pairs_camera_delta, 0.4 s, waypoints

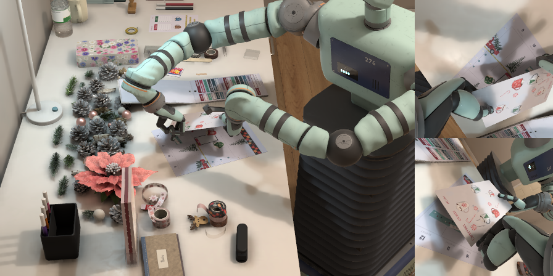R -99 0 1946, -6 86 51, 100 3 6, 0, tips 18 37 68, 14 40 105, 5 37 63. L 44 -52 1959, -34 -28 90, -32 -86 -39, 0, tips 13 -33 104, 17 -40 105, 4 -42 104. Camera 1300, 0 -77 -64

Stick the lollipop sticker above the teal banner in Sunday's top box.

R: position x=-3 y=-13 z=+23 thumb thumb_x=+0 thumb_y=+0 thumb_z=+0 index index_x=+0 index_y=+1 index_z=+1 middle middle_x=+0 middle_y=+0 middle_z=+0 | L: position x=+0 y=+0 z=+0 rotation rx=+0.0 ry=-0.1 rz=+0.0 thumb thumb_x=+4 thumb_y=-16 thumb_z=-6 index index_x=-1 index_y=+13 index_z=-6 middle middle_x=+0 middle_y=+3 middle_z=-1
